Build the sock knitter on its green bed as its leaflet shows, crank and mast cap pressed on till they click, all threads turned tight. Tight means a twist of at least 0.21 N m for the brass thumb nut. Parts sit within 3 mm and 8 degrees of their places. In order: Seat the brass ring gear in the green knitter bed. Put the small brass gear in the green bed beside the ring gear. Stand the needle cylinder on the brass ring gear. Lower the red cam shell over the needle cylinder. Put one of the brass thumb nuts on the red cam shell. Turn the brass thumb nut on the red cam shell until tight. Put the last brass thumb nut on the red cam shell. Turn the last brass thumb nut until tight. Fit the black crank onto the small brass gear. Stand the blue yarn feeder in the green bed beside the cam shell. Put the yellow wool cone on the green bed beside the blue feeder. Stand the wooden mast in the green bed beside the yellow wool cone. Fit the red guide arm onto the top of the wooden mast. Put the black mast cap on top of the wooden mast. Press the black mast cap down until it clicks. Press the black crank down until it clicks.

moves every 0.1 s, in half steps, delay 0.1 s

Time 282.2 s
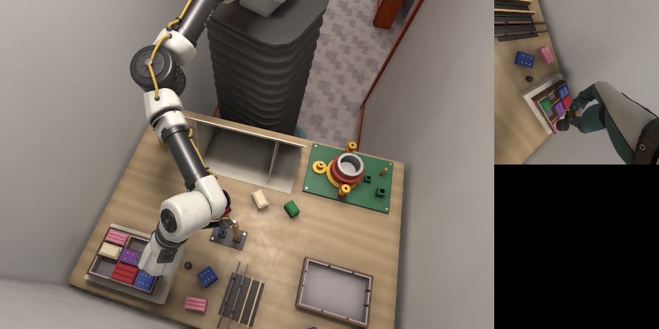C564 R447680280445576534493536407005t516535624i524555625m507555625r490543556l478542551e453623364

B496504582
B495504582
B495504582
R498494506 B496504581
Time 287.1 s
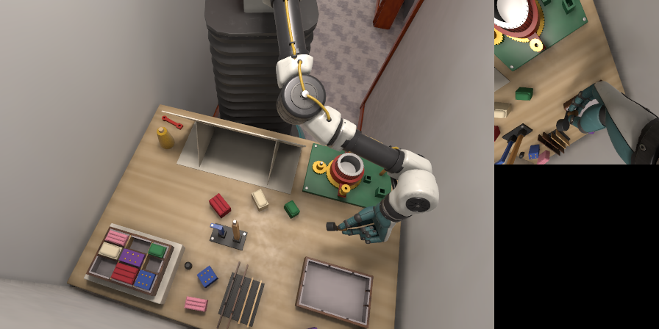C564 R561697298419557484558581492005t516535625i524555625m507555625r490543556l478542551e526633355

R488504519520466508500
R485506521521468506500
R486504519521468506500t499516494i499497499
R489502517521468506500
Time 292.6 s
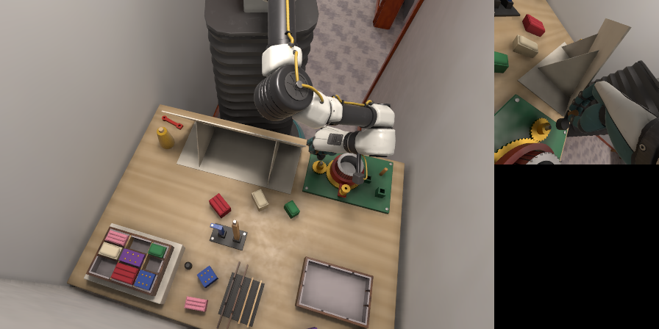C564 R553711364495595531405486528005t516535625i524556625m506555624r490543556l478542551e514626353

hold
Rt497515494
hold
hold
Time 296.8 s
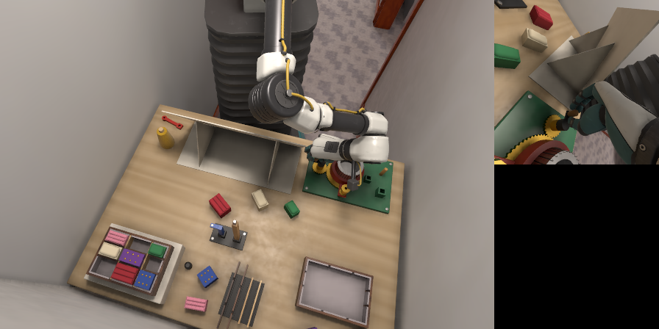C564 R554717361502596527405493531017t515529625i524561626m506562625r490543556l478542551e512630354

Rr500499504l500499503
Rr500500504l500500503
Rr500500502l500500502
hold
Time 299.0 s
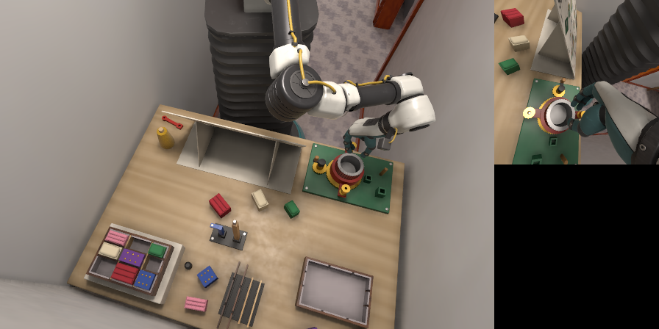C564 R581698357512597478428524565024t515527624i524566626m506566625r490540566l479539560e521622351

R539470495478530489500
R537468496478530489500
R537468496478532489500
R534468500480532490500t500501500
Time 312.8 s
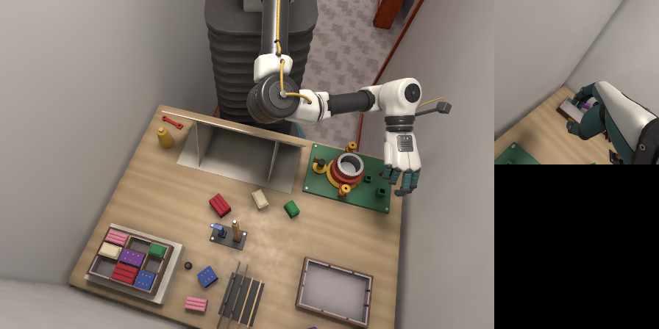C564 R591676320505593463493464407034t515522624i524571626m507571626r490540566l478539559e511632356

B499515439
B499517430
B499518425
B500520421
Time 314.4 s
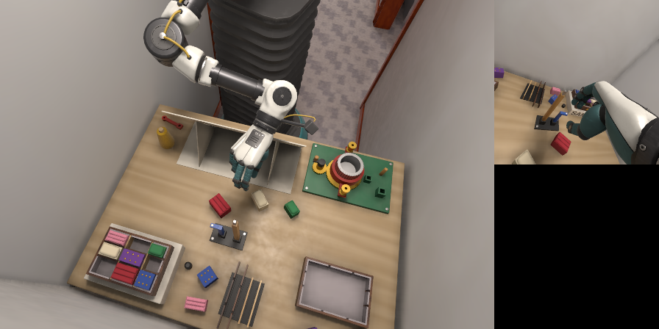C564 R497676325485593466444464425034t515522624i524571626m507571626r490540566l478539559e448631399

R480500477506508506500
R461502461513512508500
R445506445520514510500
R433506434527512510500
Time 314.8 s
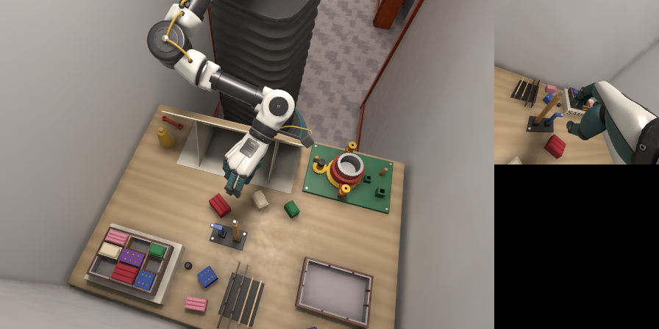C564 R491677319479594474441466427034t515522624i524571626m507571626r490540566l478539559e450633399

R427512434532510506500
R424512439532504502500
R428516444532496495500
R434520451528488490500
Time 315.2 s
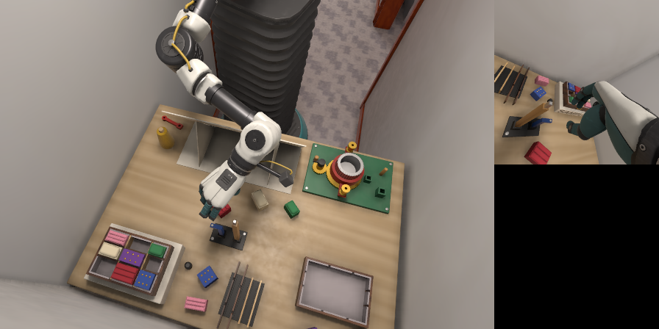C564 R476681306475597497438482424034t515522624i524571626m507571626r490540566l478539559e456634395

R446526459523480486500
R464534470515474482500
R483542481508472480500
R501554497503472478500
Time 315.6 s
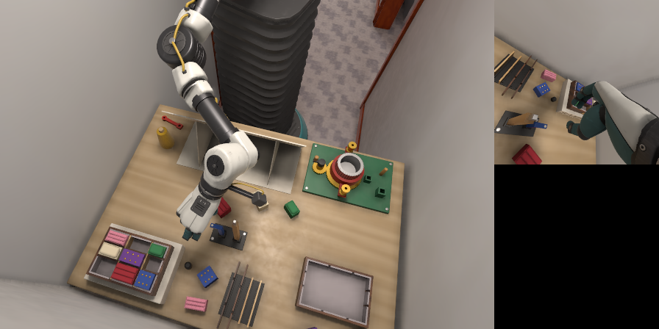C564 R466687298485598510449501414034t515522624i524571626m507571626r490540566l478539559e458632392

R515566514502474476500
R523568530503480478500
R526568540506486481500
R523550536506492485500
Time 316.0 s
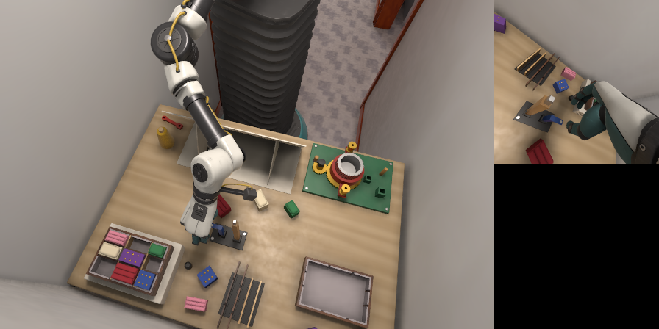C564 R470703302501599512465512407034t515522624i524571626m507571626r490540566l478539559e453632396

R516532528505496490500
R508512516
hold
hold
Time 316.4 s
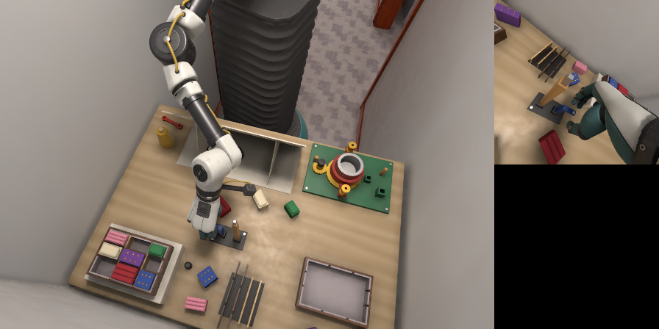C564 R473708306505599514468515407034t515522624i524571626m507571626r490540566l478539559e452633397

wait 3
R499494504
R500492506
hold
R499494504
hold
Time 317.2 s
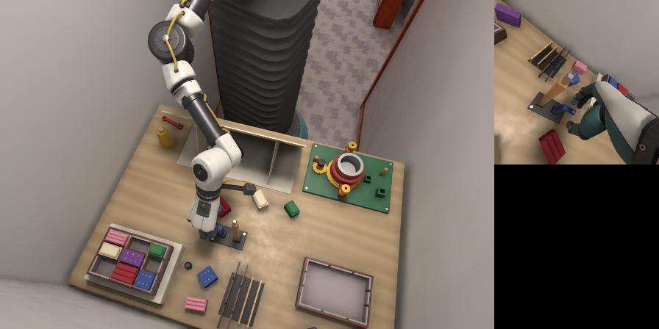C564 R472708306505599514468515407034t515522624i524571626m507571626r490540566l478539559e451632397

R501496502500498500500
R505502496500494500500
R509510490500488500500t500504501i500497500m500497500
R512516492500488500500t501504500i499496499m500497499r500500499
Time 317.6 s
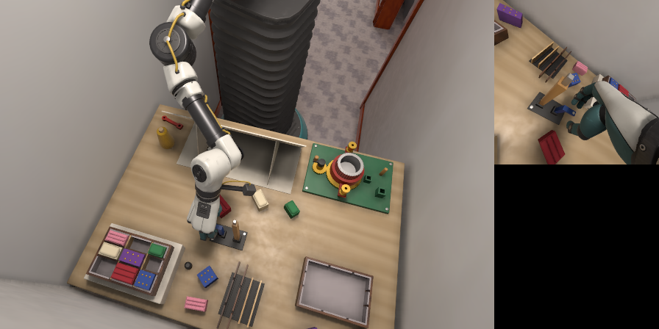C564 R473709305505599515470515406034t515522624i524571626m507571626r490540566l478539559e452633397

R511518494498490501500i500498500m500498500r499500500
R506516500t500501500r499500500
R503514503r500500501
R499506504500500500500r501500500
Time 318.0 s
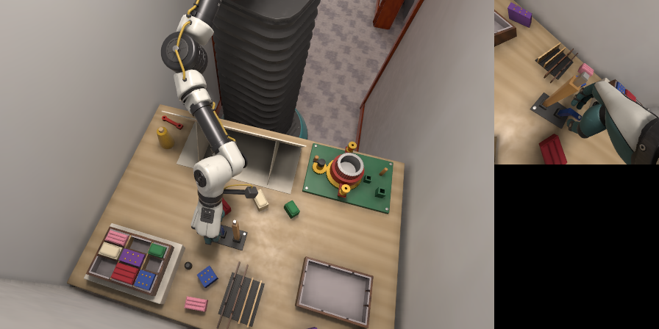C564 R474713303504599514476515404028t515525624i524569626m507569626r489540566l478540559e458640397

R501500504
hold
Rt500505500i500494500m500494500
hold
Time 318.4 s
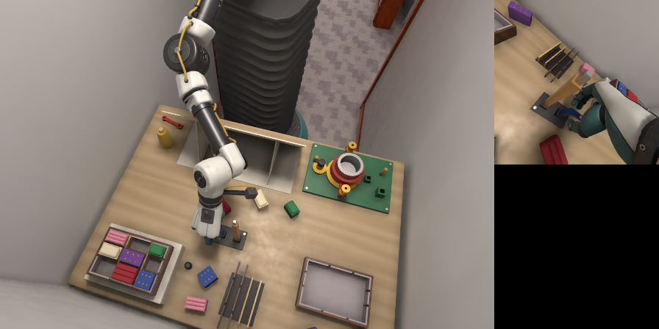C564 R474714303504599515476515404026t515526624i524568626m507568626r490540566l478540559e459641397

Rt500505500i500493500m500494500
Rt500504500i500493500m500494500
Rt500504500i500493500m500494500
Rt500504500i500493500m500494500
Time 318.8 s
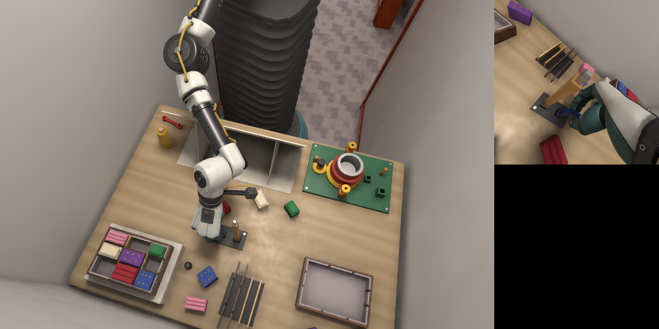C564 R474714303504599515476515404012t515532624i524559626m507559626r490540566l478540559e459641397

Rt500505500i500494500m500494500
Rt500502499i499497499m500498499
Rt501509497i498495497m499497497r500500499l501500499
Rt501516494i498493496m499494496r500500497l501500497
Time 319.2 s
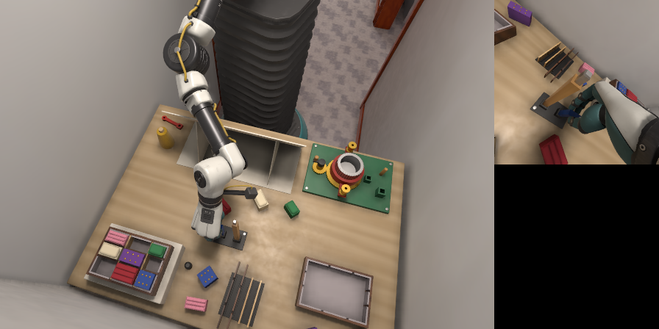C564 R474714303504599515476515404010t515531625i524556626m507557626r490540566l478540559e459641397

Rt502520493i498491496m499492496
Rt502518494i498490497r500500497
Rr500500497l500500498
Rl500500498
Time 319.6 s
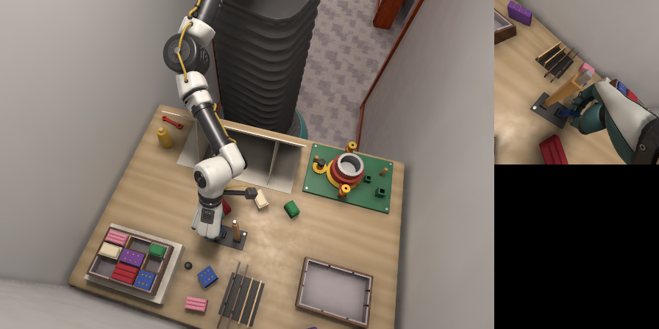C564 R474714303504599515476515404007t515534624i524556626m506556625r491540563l479540557e459641397

Ri498490496r500500497l500500498
R501494504r500500497l500501498
R499484504
R499472504r499501498l500501498
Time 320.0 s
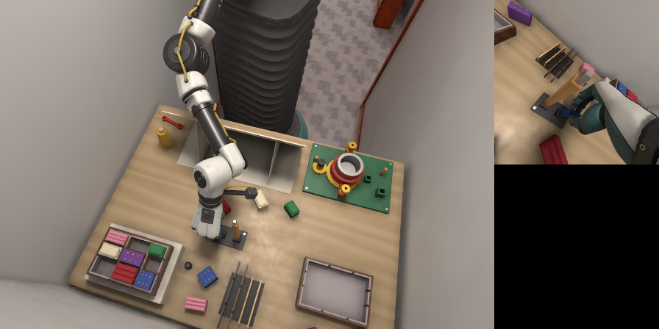C564 R474714303504599515476515404007t515533624i524556626m506556625r491540559l479540554e459641397

R501462504
R501458504
R499448504r500501499l500501498
R500436500
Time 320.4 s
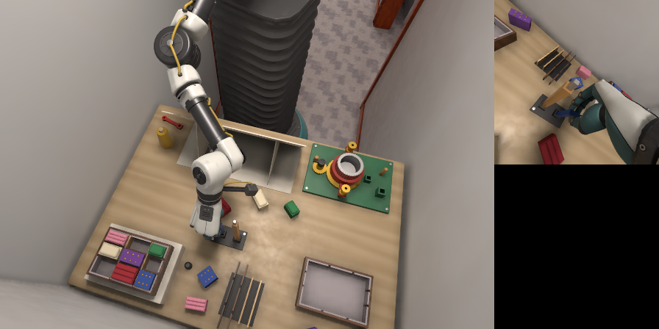C564 R474707303504599514476515404007t515534624i524555626m506556625r490541558l478541552e455635396

R500424481494502502500
R500416458487504505500r500501499
R502418444483506506500
R507426440482510508500
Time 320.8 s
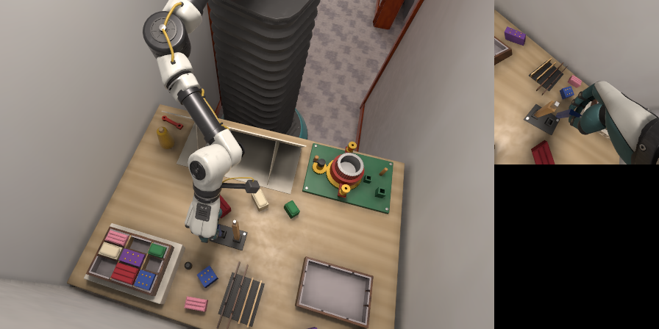C564 R474692297502600508474509404007t515534624i524555626m506556625r490542556l478542551e452623393

R523442450486510509500
R549454464492508507500
R567462475494508506500
R586468485498506507500
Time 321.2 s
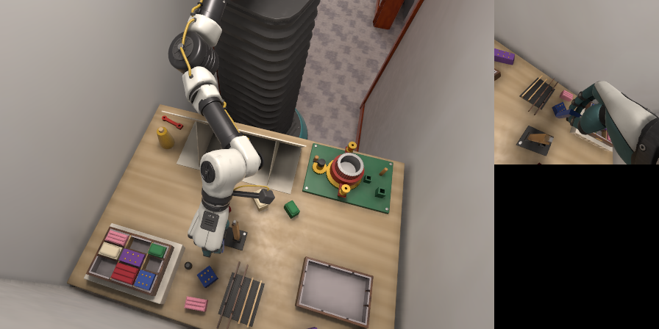C564 R480681286498600501468500405007t515534624i524555626m506556625r490542556l478542551e465634390

R604470496500502506500
R616472505
R613472510501498504500
R613472516501496504500
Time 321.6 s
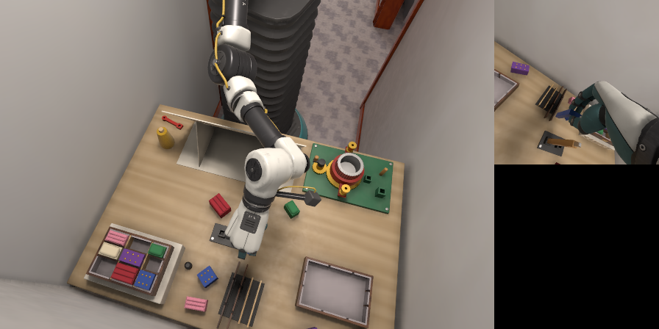C564 R501676285494600501466498406007t515534624i524555626m506556625r490542556l478542551e488639386

R613474520501494504500
R613476527501494502500
R610478530500494500500
R610482536498496501500
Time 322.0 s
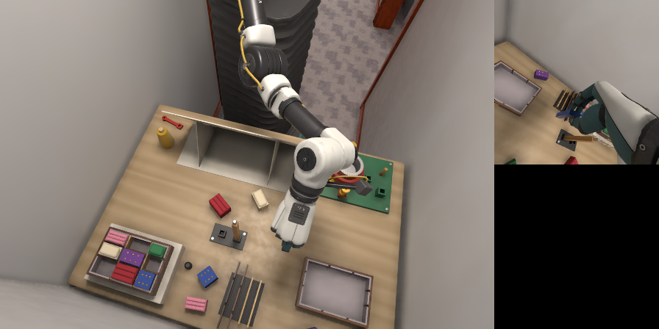C564 R524672289492600501470499405007t515534624i524555626m506556625r490542556l478542551e507639387

R607486540498496501500
R607490546500494500500
R604494551499494498500
R602502556499494496500
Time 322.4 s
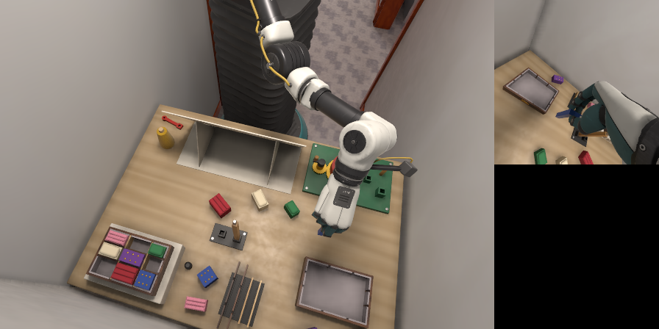C564 R547670296492600500474498404007t515534624i524555626m506556625r490542556l478542551e521640391

R597510560501496496500
R593518567503496497500
R588522571503496497500
R582528573502498495500
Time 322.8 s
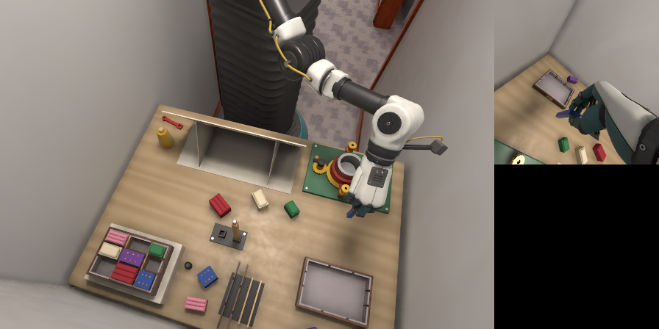C564 R567673309494600501477499403007t515534624i524555626m506556625r490542556l478542551e532643398

R577532575504498494500
R572538581506498494500
R565542585506500494500
R560548587508500493500
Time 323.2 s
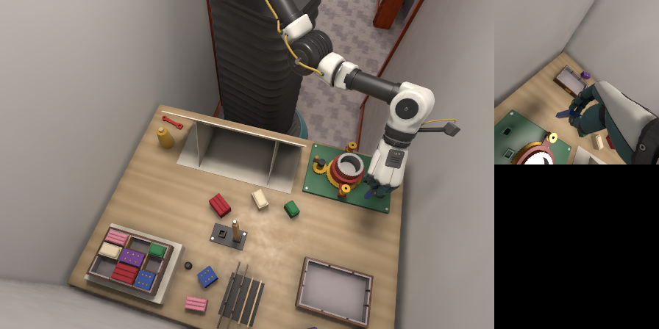C564 R585682327498600504478504403007t515534624i524555626m506556625r490542556l478542551e541650410

R555550587511500494500
R548554585511502494500
R539554577511502494500
R527552560
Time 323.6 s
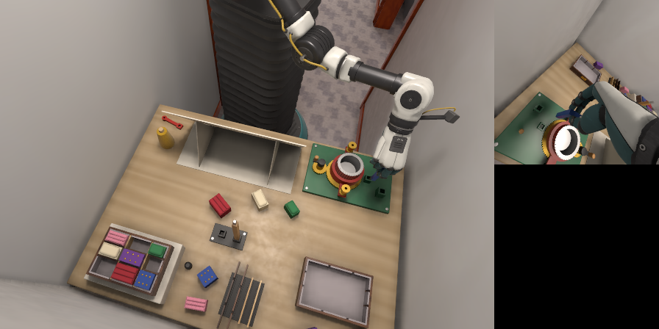C564 R594692342502599510477511403007t515534624i524555626m506556625r490542556l478542551e544654418

R514546535504500499500
R504542518
R500536506502500499500
R499522503
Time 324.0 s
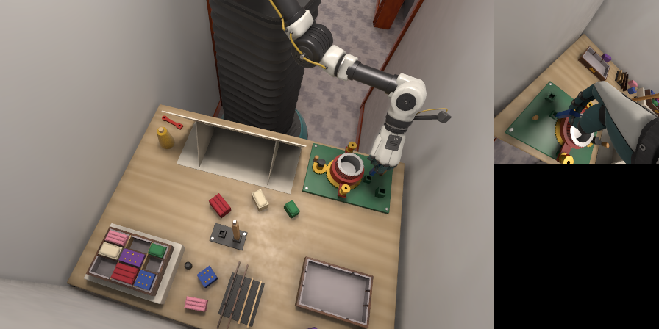C564 R597702348503599513477514404007t515534624i524555626m506556625r490542556l478542551e544657423

hold
hold
hold
R499496503
hold
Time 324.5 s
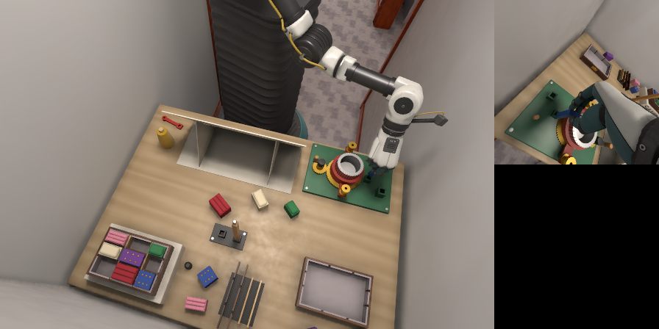C564 R597705348503599514477514404007t515534624i524555626m506556625r490542556l478542551e544657424

R498498501
hold
hold
hold
R501496502498504501500
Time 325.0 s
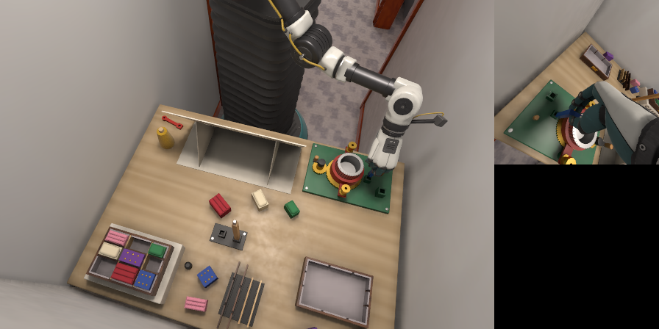C564 R597705348503599514477514404007t515534624i524555626m506556625r490542556l478542551e544657423

R501496504496510501500
R501498504496514499500
R504498505496514499500
R501500504496510501500t504517494m500493497r500501499
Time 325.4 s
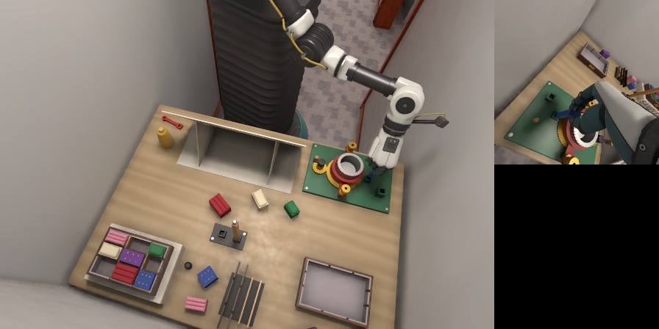C564 R597705348504599511470512405007t515534624i524555626m506556625r490542556l478542551e545657424

R501502504498506501500
hold
hold
hold
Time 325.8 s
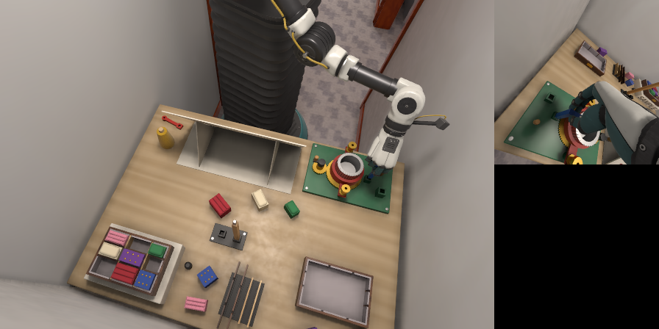C564 R597706348504599510467511406007t515534624i524556626m507557625r490543556l478542550e546656424

hold
R499504503
R499510503
R499514503
R499510503
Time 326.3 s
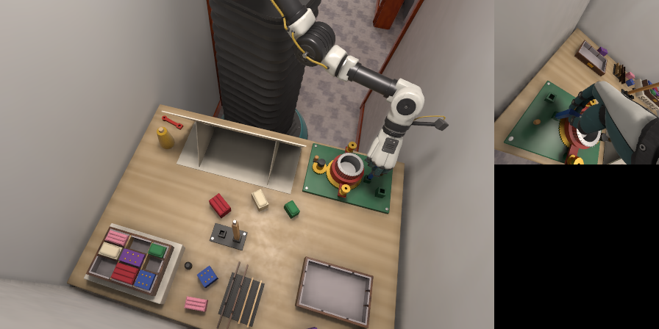C564 R597707348504599510467511406007t516534624i524556626m507557625r490543555l478542550e546656424

R499504503
hold
hold
R499504504496498501500
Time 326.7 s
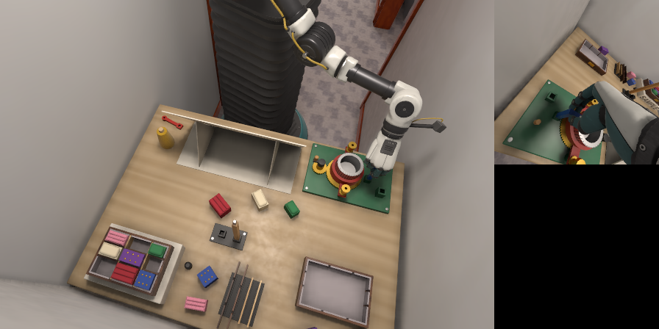C564 R597709348504599510467511406007t516534624i524556626m507557625r490543555l478542550e546656424

R500512506496496501500
R500516506496496501500
R501510504
R499504503
